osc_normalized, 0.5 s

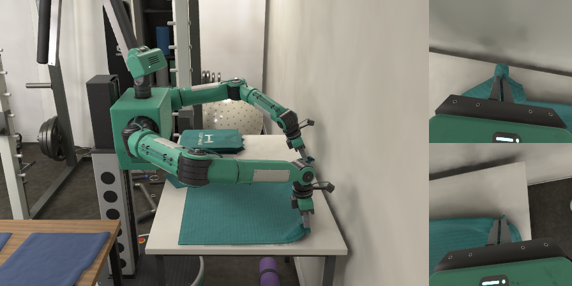R 698 -450 851, 15 1 -99, 1 -100 -1, 4. L 773 -4 897, 44 1 -90, 0 -100 -1, 4. Base. Camera 422 -1610 1657, -4 92 -39, 100 3 -2

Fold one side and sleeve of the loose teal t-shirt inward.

[-0.166, -0.006, 0.150, -0.002, -0.179, -0.001, 1.00, -0.347, 0.008, 0.284, -0.002, -0.086, -0.001, 1.00, 0.000, 0.000, 0.000]
